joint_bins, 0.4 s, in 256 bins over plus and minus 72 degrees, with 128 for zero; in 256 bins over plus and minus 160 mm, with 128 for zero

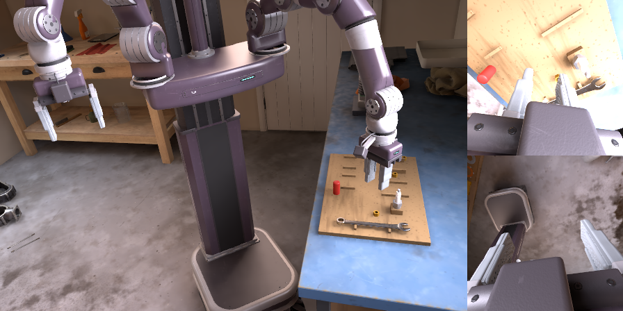R joints 42 13 2 121 0 44 -42, 302 -407 365, 0 0 -100, 0 -100 0, 94. L joints 8 61 15 78 -1 27 92, 507 255 92, -2 1 -100, 99 17 -2, 34. Torso joints 856. Base. Camera 1156 -324 706, -82 26 -51, 37 92 -13

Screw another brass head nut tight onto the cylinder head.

128 128 128 128 128 128 128 255 122 146 123 109 128 135 155 91 128 128 128 128
